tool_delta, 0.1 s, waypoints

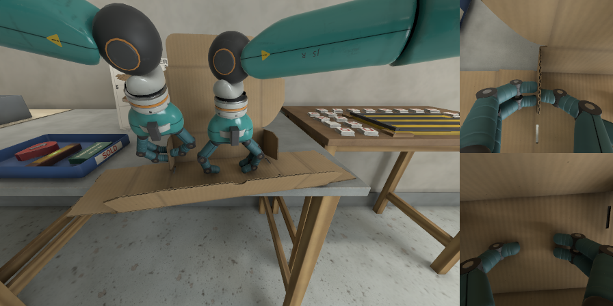R 0 216 343, -1 98 17, 98 -2 18, 47, tips 0 -32 130, 12 32 131, -12 32 130. L -139 179 349, -8 89 45, 98 -1 18, 0, tips 0 10 128, 12 -5 129, -12 -5 130. Base. Head 0 26. Camera 220, 0 44 90, 100 0 0

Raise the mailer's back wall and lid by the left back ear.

R498501516502500500502t500500502i500500500m500502506 L487501515500501501500t500487491i500512492m500511492 B500500500 E499500
